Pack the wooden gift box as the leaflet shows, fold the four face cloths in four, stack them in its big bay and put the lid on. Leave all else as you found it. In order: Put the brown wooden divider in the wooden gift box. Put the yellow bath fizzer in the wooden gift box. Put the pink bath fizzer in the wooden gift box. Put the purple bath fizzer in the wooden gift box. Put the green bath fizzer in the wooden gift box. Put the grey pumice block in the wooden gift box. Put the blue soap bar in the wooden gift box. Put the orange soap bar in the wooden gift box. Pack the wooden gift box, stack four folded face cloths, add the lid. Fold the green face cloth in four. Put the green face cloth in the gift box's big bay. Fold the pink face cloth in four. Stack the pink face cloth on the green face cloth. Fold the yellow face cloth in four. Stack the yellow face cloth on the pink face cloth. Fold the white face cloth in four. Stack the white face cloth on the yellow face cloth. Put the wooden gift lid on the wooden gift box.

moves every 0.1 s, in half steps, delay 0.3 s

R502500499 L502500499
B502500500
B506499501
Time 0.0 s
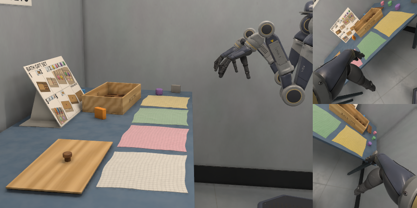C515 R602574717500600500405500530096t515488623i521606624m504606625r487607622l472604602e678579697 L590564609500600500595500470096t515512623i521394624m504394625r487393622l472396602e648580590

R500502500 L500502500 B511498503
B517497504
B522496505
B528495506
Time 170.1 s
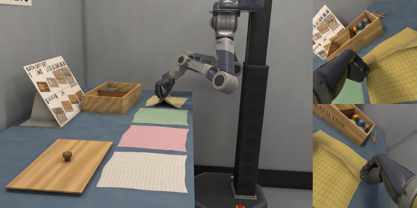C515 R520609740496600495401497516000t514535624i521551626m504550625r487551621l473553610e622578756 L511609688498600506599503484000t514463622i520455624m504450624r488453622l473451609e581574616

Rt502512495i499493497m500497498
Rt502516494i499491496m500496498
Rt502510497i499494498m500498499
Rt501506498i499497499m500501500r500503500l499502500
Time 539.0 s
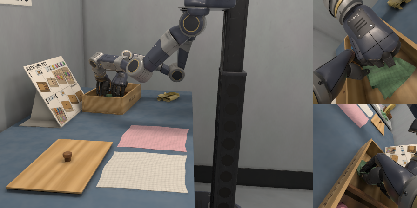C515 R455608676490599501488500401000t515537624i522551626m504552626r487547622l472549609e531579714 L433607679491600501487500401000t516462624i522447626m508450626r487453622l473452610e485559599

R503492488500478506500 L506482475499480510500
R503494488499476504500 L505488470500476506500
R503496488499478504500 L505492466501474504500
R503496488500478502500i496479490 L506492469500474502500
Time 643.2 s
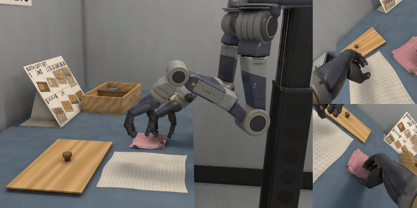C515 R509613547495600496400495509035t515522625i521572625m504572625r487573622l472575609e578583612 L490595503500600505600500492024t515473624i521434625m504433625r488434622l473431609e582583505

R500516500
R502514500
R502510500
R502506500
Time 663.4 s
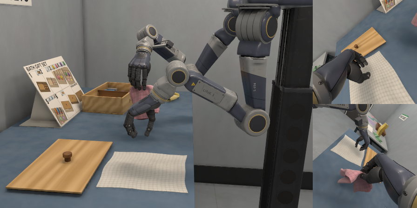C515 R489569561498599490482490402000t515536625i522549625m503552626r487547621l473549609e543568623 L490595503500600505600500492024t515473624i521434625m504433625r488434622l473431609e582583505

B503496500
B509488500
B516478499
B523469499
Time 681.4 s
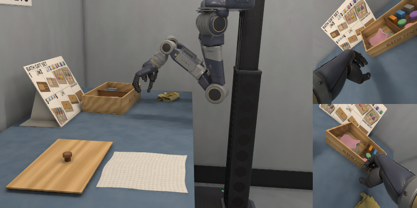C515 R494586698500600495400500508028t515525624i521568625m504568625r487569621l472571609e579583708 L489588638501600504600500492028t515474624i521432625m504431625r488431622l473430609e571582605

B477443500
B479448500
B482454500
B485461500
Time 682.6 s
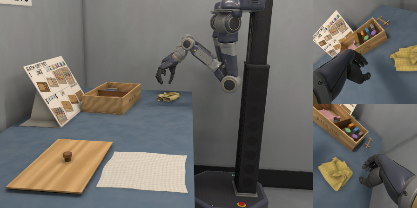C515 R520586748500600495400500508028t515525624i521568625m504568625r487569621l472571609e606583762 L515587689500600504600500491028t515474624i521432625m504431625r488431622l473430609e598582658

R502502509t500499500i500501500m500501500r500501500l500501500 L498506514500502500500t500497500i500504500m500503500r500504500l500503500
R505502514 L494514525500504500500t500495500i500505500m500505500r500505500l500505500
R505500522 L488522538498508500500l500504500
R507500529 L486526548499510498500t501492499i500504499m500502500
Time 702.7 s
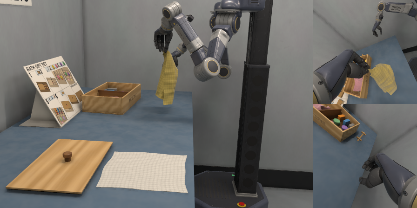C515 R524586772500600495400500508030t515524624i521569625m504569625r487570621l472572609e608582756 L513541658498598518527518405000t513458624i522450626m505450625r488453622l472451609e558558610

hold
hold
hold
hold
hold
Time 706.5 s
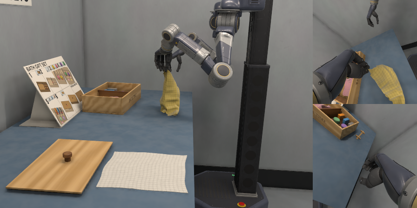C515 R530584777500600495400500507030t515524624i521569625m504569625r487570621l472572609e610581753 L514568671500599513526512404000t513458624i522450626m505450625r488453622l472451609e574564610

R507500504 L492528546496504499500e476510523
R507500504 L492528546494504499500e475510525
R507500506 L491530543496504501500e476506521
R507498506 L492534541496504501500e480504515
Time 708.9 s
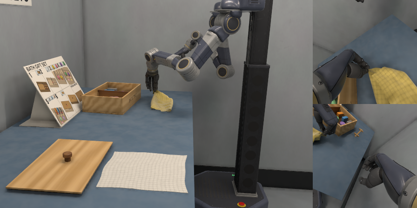C515 R538582782500600495400500507030t515524624i521569625m504569625r487570621l472572609e609581751 L500607724504600494504493400000t513458624i522450626m505449625r488453622l472451609e540562637

R507498504 L493516521500504502500
R507498504 L493516521500504502500
R507500504 L495516521500504500500
R507500504 L495514519502506500500
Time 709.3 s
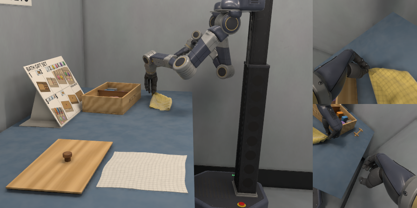C515 R539582783500600495400500508030t515524624i521569625m504569625r487570621l472572609e609581751 L499611729504600493500493400000t513458624i522450626m505449625r488453622l472451609e537561643

R507500504 L496512516
L498510510
L500504506500502500500
hold
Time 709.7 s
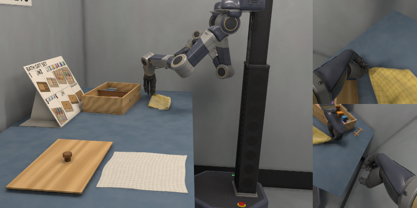C515 R540581784500600496400500507030t515524624i521569625m504569625r487570621l472572609e609581751 L497614734503600493496493400000t513458624i522450626m505449625r488453622l472451609e534560648

hold
L500502498
hold
hold
hold
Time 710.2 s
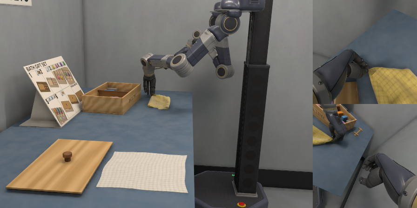C515 R540581785500600495400500507030t515524624i521569625m504569625r487570621l472572609e609581751 L496615735503600493495493400000t513458624i522450626m505449625r488453622l472451609e534560649

Rt501503500i500499500r500499500l500499500 Lt506469484i497518491m499508495r500498500l500499500
Rt501507499i500497500m500498500 Lt504485493i498505497m499500498r499492500l499494500
Rt500502500i500499500m500499500 Lt503505499i499490501m499490500r500485500l499487501
Rt500498500 Lt503513501i499486501m501488501r500488500l500485500
Ri500501500 Lt503516501i500485500m501488501r501491499
Lt501512501i500492499m500494500r500495500l501494499
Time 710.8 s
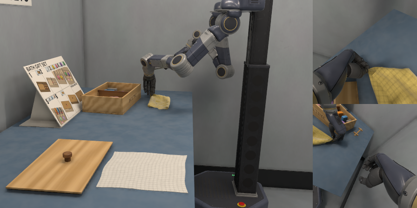C515 R540581785500600495400500507026t515527624i521568625m504569625r487570621l472571609e609581751 L496615735503600493495493400000t512457624i522449626m503448625r488451622l472449609e534560649

Lt500504500i500499499
Lm500501500
Lt500499500r500499500
Lt500499500
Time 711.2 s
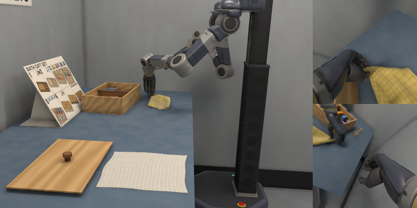C515 R540581785500600495400500507028t515525624i521568625m504568625r487569621l472571609e609581751 L496615735503600493495493400022t515471624i521434626m504435625r488437621l473434609e534560649

L502500500
L502498500
L502494499t500503500i500497500m500497500r500497500l500497500
L500488498
L500482498t500502500
L502478499
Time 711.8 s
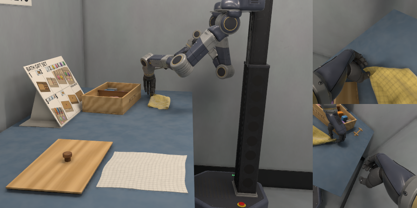C515 R540581785500600495400500507028t515525624i521568625m504568625r487569621l472571609e609581751 L496615735503600493495493400020t515471624i521436625m504436625r488435622l473433609e534560649

L502474499
L500474498
L502476492500496500500t500501500i500499500m500499500r500499500l500499500e495490486
L504478484500490500500
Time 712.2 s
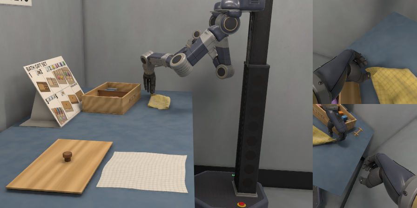C515 R540581785500600495400500507028t515525624i521568625m504568625r487569621l472571609e609581751 L496611735503600493495493400026t515474624i521433625m504433625r488432622l473430609e533559649

L505482472502482500500
L508488461502476500500
L509490455502472500500
L509490455504470501500
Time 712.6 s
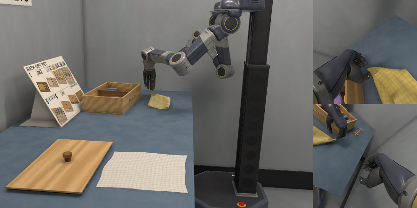C515 R540581785500600495400500507028t515525624i521568625m504568625r487569621l472571609e609581750 L497605733503600493499493400027t515474624i521432625m504432625r487432622l473430609e532557646

R502502500 L508490454504468501500
L508490454502470500500
R500502498 L510492453502470500500e545520470
R494504492 L510492453502470500500
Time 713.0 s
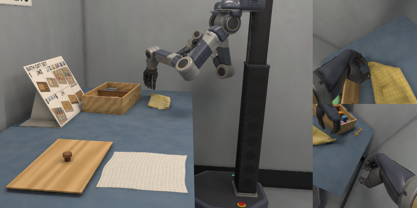C515 R540581785500600495400500507028t515525624i521568625m504568625r487569621l472571609e609581750 L498603724504600496520496402028t515474624i521432625m504432625r487431622l473430609e541563637

R482508481 L508490454502470500500
R469512467 L508490454502470500500
R461514459 L509492455502470500500
R456516456 L509494455500470500500
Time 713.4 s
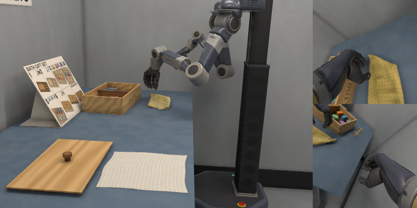C515 R540582784500600495400500507028t515525624i521568625m504568625r487569621l472571609e609581750 L500600714504600500542498409028t515474624i521432625m504432625r487431622l473430609e552568630

R456516456 L509498457500470500500
R456516456 L509504457500470500500
R456518456 L510506459500470500500e556520514
R456518456 L510508459498470500500e555518518
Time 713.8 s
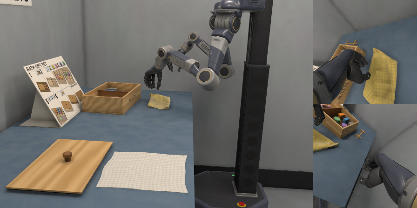C515 R531585776500600495400501507028t515525624i521568625m504568625r487569621l472571609e611581753 L501598704503600502562500422028t515474624i521432625m504432625r487431622l473430609e565573629

R459520450 L510510459498470500500e559518529
R463524443 L510510461498470500500e559516534
R466526438 L510508461498470501500e551510525
R469528436 L510508459498470501500
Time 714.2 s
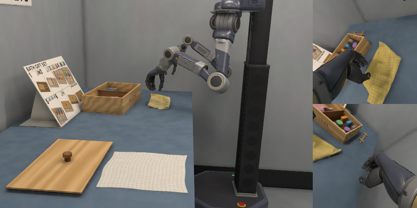C515 R521588766500600496400501508028t515525624i521568625m504568625r487569621l472571609e608582758 L503599694502600503579500439028t515474624i521432625m504432625r487431622l473430609e578578632

R469530436 L508508459500468500500
R467530434 L510510459500470500500e517484457
R467530434 L512510460498470500500e510478445
R469530436 L510510459498470500500e507478448
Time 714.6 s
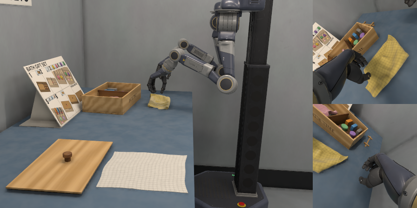C515 R513594752500600496400501507028t515525624i521568625m504568625r487569621l472571609e605583762 L505601686501600503591500459028t515474624i521432625m504432625r487431622l473430609e589580637

R473526444500500502500 L509508465500474500500e506482460
R478520455 L506506475500480500500e505486472
R489514472 L504504484500486500500e502492484
R496506491 L504502493
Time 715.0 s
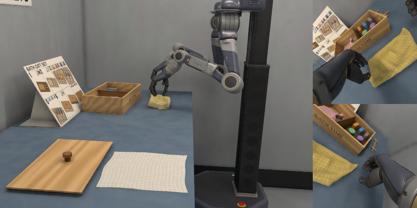C515 R506600738500600496400501507028t515525624i521568625m504568625r487569621l472571609e597583766 L507602677500600502598500481028t515474624i521432625m504432625r487431622l473430609e593576626

hold
hold
hold
hold
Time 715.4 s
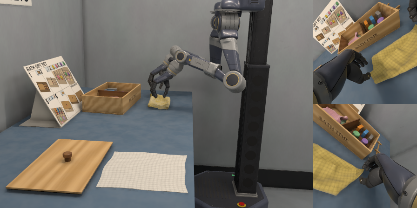C515 R502603731500600496400500508028t515525624i521568625m504568625r487569621l472571609e592583767 L508603673500600503600500492028t515474624i521432625m504432625r487431622l473430609e594574622

hold
hold
R500502500
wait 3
R500506498500496500500t500502500i500499500r500497500l501497500 L500508500500496500500t500498500i500502500m500501500r500503500l500503500
R500514494500490500500t501512497i500494499m500497499 L500516498500492498500t501490498i500506499m500503499e494496492
R497522487500482500500t500503500i500499500m500499500 L503524497499488498500t500497500i500502500m500501500e490490483
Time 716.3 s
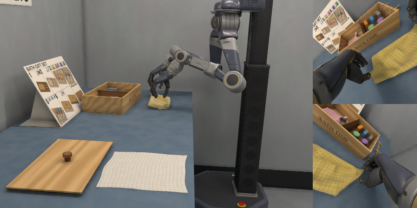C515 R502603731500600496400500508028t515525624i521568625m504568625r487569621l472571609e592583767 L508603673500600503600500492028t515474624i521432625m504432625r487431622l473430609e594574622

R496526483502478500500t501512497i500494498m500496499l500499500 L501530496498484500500t501489497i500506498m500504499e488490482
R496528483502476500500t499496502i500501501m500499501 L501532496500484500500t500499500i500501500m500501500e486492484
R496530484500476500500t500504499i500497500m500499500 L503530497500486498500t500504501i500499500e485492486
R497526487500482500500t499494502i500502501m500501501 L502526499498490500500t499507502i500497501e486492488
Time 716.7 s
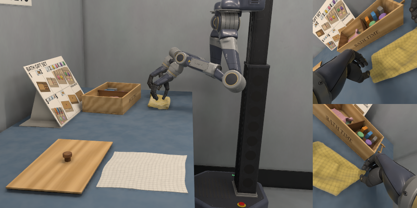C515 R502606729500600496400500498019t516531623i521565625m504566625r487566621l473568609e592583767 L508607672501600502600499499019t515469623i521435625m504434625r488434622l473432609e592573621

R498524491500488500500 L502522499498494500500e488492489
R501522496500492500500 L502518500e489492487
R500518498i500501500 L500516500e489492487
R502518500t500499500 L502516500e491492487
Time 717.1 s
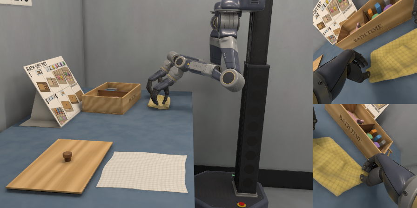C515 R501613726501600497402500481019t515531624i521564625m504566625r487566621l473568609e593583767 L508614671502600502600498509021t515471624i521435625m504435625r488434622l473432609e589571617

R502516500 L502516500e491492487
R502514500 L502514500e494494492
R500510500 L502510500
L500506500
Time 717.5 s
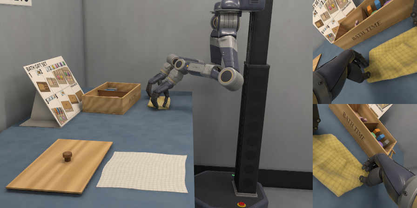C515 R501616725501600497402500480021t515529624i521565625m504566626r487566621l473568609e593583767 L508617671502600502600498509022t515472624i521435625m504435625r488434622l473432609e587570615

R502504500
hold
Ri500501501
hold
Rt501500500
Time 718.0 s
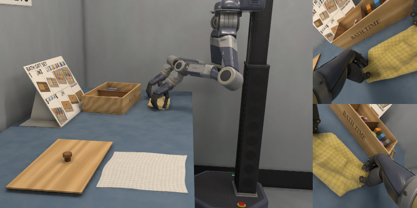C515 R500618725501600497402500480022t515528624i521565625m504566626r487566621l473568609e594583767 L508618671502600502600498509022t515472624i521435625m504435625r488434622l473432609e586569614

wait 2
R500504500t500505500i500493500m500495500r500496500l500495500 L500502500t500494500i500504500m500504500r500505500l500504500
R498504500 L498502500
R498504500i500493500m500494500r500496500l500495500 L496502499i500504500m500504500r500505500l500504500
R498504500t500505500i500492500m500494500r500496500l500495500 Lt500494499i500504500m500504500r500505500l500504500
R498504500t500506500i500493500m500494500r500496500l500495500 L496502501t500495500i500504500m500504500r500505500l500504500
R498504500i500492499m500494500r500496500l500494500 L496502501t500495500i500505500m500504500r500505500l500504500
